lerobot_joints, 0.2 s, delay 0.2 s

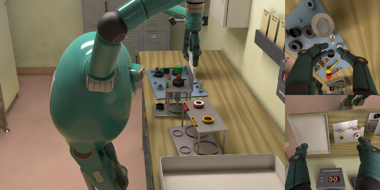R joints 4 139 33 86 139 -108 -67, 342 -352 450, 0 0 -100, 0 100 0, 126, tips 0 -75 146, 12 74 147, -12 74 147. L joints 118 84 -123 83 -64 70 -21, 489 468 137, 1 0 -100, 86 -52 0, 20, tips 0 19 145, 12 -18 147, -12 -18 147. Torso joints 470. Base. Camera 128 -1537 868, 3 90 -43, 100 -4 0
{"right_j1.pos": 4.4, "right_j2.pos": 138.6, "right_j3.pos": 33.1, "right_j4.pos": 85.8, "right_j5.pos": 139.2, "right_j6.pos": -107.8, "right_j7.pos": -66.6, "right_grip.pos": 100, "right_thumb_x.pos": 0.0, "right_thumb_y.pos": -74.9, "right_thumb_z.pos": 145.6, "right_index_x.pos": 11.5, "right_index_y.pos": 73.6, "right_index_z.pos": 146.7, "right_middle_x.pos": -11.5, "right_middle_y.pos": 73.6, "right_middle_z.pos": 146.7, "left_j1.pos": 118.2, "left_j2.pos": 84.5, "left_j3.pos": -122.6, "left_j4.pos": 82.6, "left_j5.pos": -63.9, "left_j6.pos": 70.3, "left_j7.pos": -20.8, "left_grip.pos": 16, "left_thumb_x.pos": 0.0, "left_thumb_y.pos": 19.2, "left_thumb_z.pos": 145.4, "left_index_x.pos": 11.5, "left_index_y.pos": -18.1, "left_index_z.pos": 146.9, "left_middle_x.pos": -11.5, "left_middle_y.pos": -18.3, "left_middle_z.pos": 146.5, "t1.pos": 469.8, "forward.pos": 0.0, "left.pos": 0.0, "turn_left.pos": 0.0}

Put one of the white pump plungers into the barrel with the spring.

{"right_j1.pos": 4.4, "right_j2.pos": 138.6, "right_j3.pos": 33.1, "right_j4.pos": 85.8, "right_j5.pos": 139.1, "right_j6.pos": -107.8, "right_j7.pos": -66.6, "right_grip.pos": 100, "right_thumb_x.pos": 0.0, "right_thumb_y.pos": -74.9, "right_thumb_z.pos": 145.6, "right_index_x.pos": 11.5, "right_index_y.pos": 73.6, "right_index_z.pos": 146.8, "right_middle_x.pos": -11.5, "right_middle_y.pos": 73.6, "right_middle_z.pos": 146.8, "left_j1.pos": 114.3, "left_j2.pos": 83.8, "left_j3.pos": -122.3, "left_j4.pos": 82.6, "left_j5.pos": -63.8, "left_j6.pos": 66.1, "left_j7.pos": -21.2, "left_grip.pos": 15, "left_thumb_x.pos": 0.0, "left_thumb_y.pos": 17.4, "left_thumb_z.pos": 145.4, "left_index_x.pos": 11.5, "left_index_y.pos": -15.7, "left_index_z.pos": 147.0, "left_middle_x.pos": -11.5, "left_middle_y.pos": -16.2, "left_middle_z.pos": 146.5, "t1.pos": 469.8, "forward.pos": -0.1, "left.pos": 0.1, "turn_left.pos": 0.0}
